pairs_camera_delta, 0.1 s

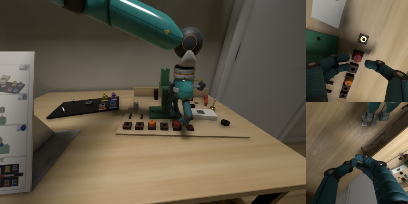R 353 -32 -100, 0 90 44, -80 -27 54, 0, tips 0 -7 145, 12 3 146, -12 3 146. L 89 61 366, -1 90 43, 23 42 -88, 31, tips 0 25 129, 12 -23 131, -12 -23 131. Base. Head 37 26. Camera 264, 0 -90 -44

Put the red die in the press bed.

R: position x=+0 y=+0 z=+0 thumb thumb_x=+0 thumb_y=+1 thumb_z=+0 index index_x=+0 index_y=-1 index_z=-1 middle middle_x=+0 middle_y=-1 middle_z=-1 | L: position x=+0 y=+8 z=+3 grip=+1 thumb thumb_x=+0 thumb_y=+0 thumb_z=+0 index index_x=+0 index_y=+0 index_z=+0 middle middle_x=+0 middle_y=+0 middle_z=+0 | base forward=+0 left=+0 turn_left=+0.0
